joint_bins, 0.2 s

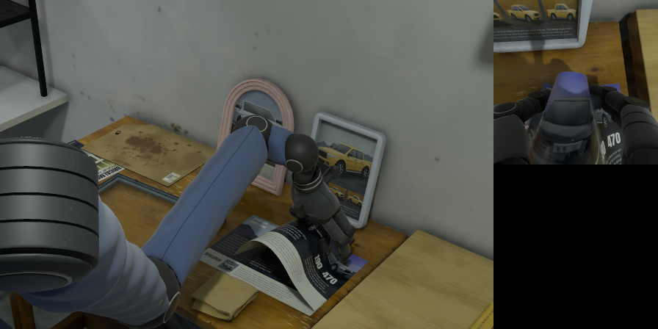R joints 39 7 32 69 83 -66 25, 811 -714 1, 18 -30 -94, -80 -59 4, 75, tips 0 -53 177, 15 31 177, -15 59 178. Torso joints 765. Camera -600 -374 1064, 85 -10 -52, -11 -99 1

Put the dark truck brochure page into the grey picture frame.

128 128 128 128 130 128 127 79 128 136 127 128 121 127 128 121 128 128
